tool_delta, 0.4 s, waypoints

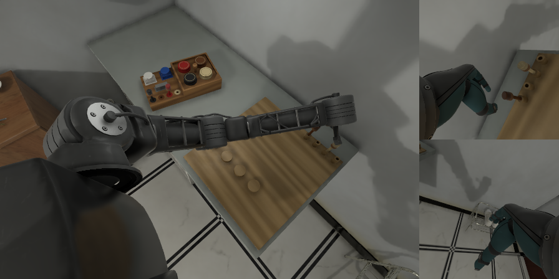R 342 573 -440, 0 100 0, 95 0 31, 96, tips 15 -12 123, 21 106 124, 4 106 125, -13 107 122. L 422 590 376, -11 91 39, -95 2 -30, 20, tips 15 -22 124, 16 -69 124, 6 -44 73, -10 -41 65. Base. Head 72 64. Camera 1502, 0 90 44, 100 0 0

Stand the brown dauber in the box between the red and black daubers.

R501500500t500500500i500500500m500500500r500500500 L508502499497540489504t499502501i500495501m500500502r500501501 B500500500 E499500
